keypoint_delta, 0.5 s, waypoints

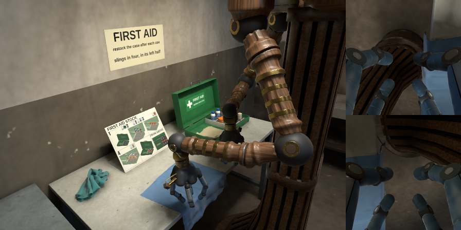R 290 757 1091, 6 98 -17, 10 -17 -98, 55, tips 0 -37 179, 37 0 179, 0 38 179, -38 0 179. L 45 757 817, 17 98 -3, -98 17 -1, 55, tips 0 37 179, 38 0 179, 0 -37 179, -38 0 178. Base. Camera 1678, -2 40 92, 100 5 0

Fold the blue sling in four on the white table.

R412545575490486549501519557t500500500i500500500m500500500r500500500 L440552541453487481444520506t500500500i500500500m500500500r500500500 B500500500
